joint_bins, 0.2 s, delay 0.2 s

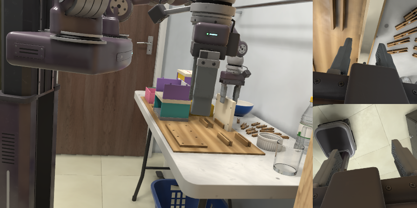R joints 38 13 28 102 0 37 -38, 343 -407 1021, 0 0 -100, 0 -100 0, 94. L joints 23 64 13 59 0 44 82, 540 391 871, 0 0 -100, 97 26 0, 46. Torso joints 768. Base. Camera 299 -908 1124, -5 97 -23, 99 8 11

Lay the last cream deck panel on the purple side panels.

128 128 128 128 128 128 128 255 128 130 128 126 128 127 128 125 128 128 128 128
